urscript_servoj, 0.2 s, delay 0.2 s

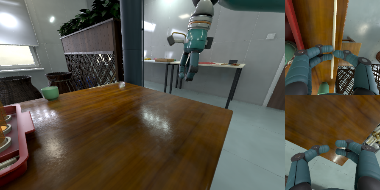R joints 94 55 -52 94 85 -97 67, 549 -146 873, 2 10 -100, 99 -17 0, 13, tips 0 -16 129, 12 14 130, -12 15 130. L joints 83 89 -75 52 -72 76 29, 502 642 806, 1 0 -100, 68 74 0, 1, tips 0 11 129, 12 -7 130, -12 -7 131. Torso joints 391. Base. Head 0 21. Camera 190 0 955, 94 0 -35, 0 -100 0
servoj([1.6329, 0.9614, -0.9095, 1.6364, 1.4865, -1.6857, 1.1703]) # right
rq_move(228) # right
set_thumb([0.000, -0.016, 0.129]) # right
set_index([0.012, 0.014, 0.130]) # right
set_middle([-0.012, 0.015, 0.130]) # right
servoj([1.4484, 1.5556, -1.3107, 0.9107, -1.2588, 1.3264, 0.5087]) # left
rq_move(253) # left
set_thumb([0.000, 0.011, 0.129]) # left
set_index([0.012, -0.007, 0.130]) # left
set_middle([-0.012, -0.007, 0.131]) # left
set_torso([0.391])
set_base([0.000, 0.000, 0.0000])
set_head([-0.0016, 0.3592])

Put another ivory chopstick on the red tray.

rq_move(229) # right
servoj([1.5380, 1.7056, -1.2536, 1.3222, -1.3209, 1.4023, 0.6422]) # left
rq_move(255) # left
set_thumb([0.000, 0.008, 0.127]) # left
set_index([0.012, -0.006, 0.129]) # left
set_middle([-0.012, -0.005, 0.130]) # left
set_head([-0.0026, 0.3592])
